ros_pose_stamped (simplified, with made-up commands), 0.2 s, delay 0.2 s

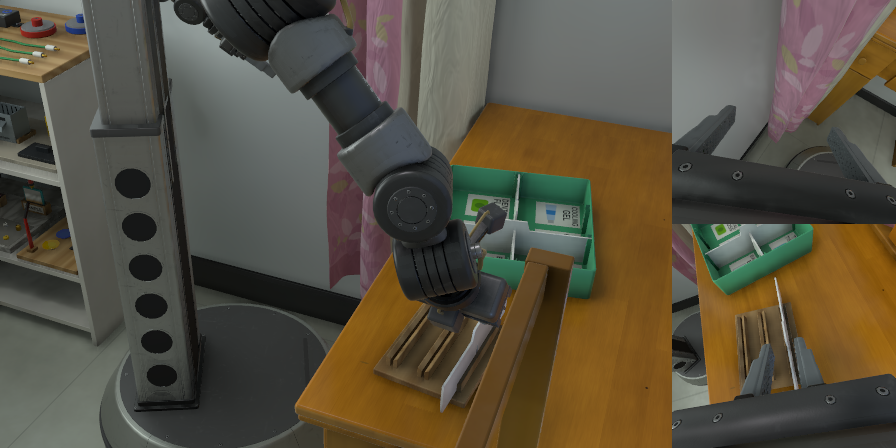R 370 -594 884, 35 54 -76, 84 -55 0, 26. L 129 363 831, 77 -4 -64, -6 -100 -2, 110. Base. Camera 149 -1378 1526, 6 84 -54, 100 -7 0
right_pose: {position: {x: 0.3701, y: -0.5940, z: 0.8839}, orientation: {x: -0.825, y: -0.447, z: -0.304, w: 0.164}}
right_gripper: {position: 0.0257}
left_pose: {position: {x: 0.1293, y: 0.3633, z: 0.8313}, orientation: {x: 0.904, y: -0.032, z: 0.427, w: 0.005}}
left_gripper: {position: 0.1100}
base: {forward: 0.0000, left: 0.0000, turn_left: 0.000}

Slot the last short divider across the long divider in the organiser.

right_pose: {position: {x: 0.3817, y: -0.5756, z: 0.8640}, orientation: {x: -0.827, y: -0.447, z: -0.300, w: 0.164}}
base: {forward: -0.0001, left: 0.0000, turn_left: 0.000}
